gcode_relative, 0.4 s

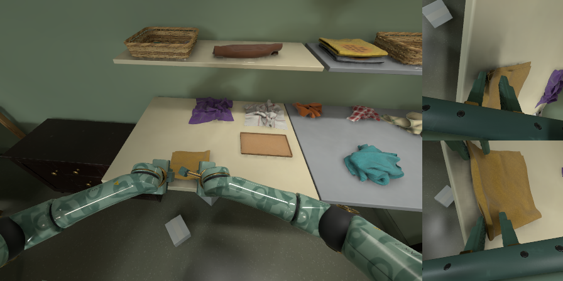R 478 90 847, 53 36 -77, 82 1 57, 24. L 474 210 845, 58 0 -82, 82 2 58, 24. Base. Head 6 46. Camera 135 8 1409, 69 7 -72, 10 -99 0

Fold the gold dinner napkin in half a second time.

T1 G91 G1 X-12.3 Y-0.5 Z14.2 A0.0 B0.5 C0.0 S29.9
T2 G91 G1 X-13.0 Y-0.1 Z14.0 A0.0 B0.3 C0.0 S29.7
